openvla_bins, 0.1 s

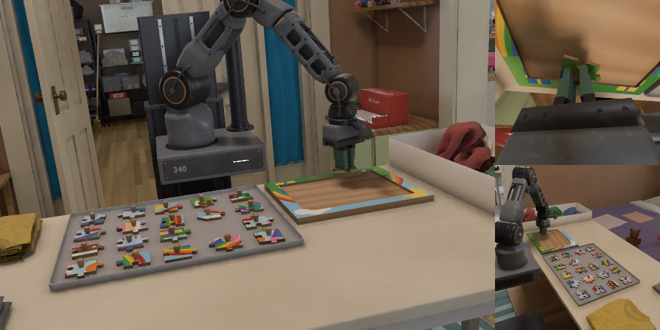R 248 -6 1300, 8 96 27, -85 21 -48, 11. Base. Camera 424, -9 -96 -26

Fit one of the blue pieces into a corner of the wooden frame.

141 125 136 128 119 125 1 128 128 128
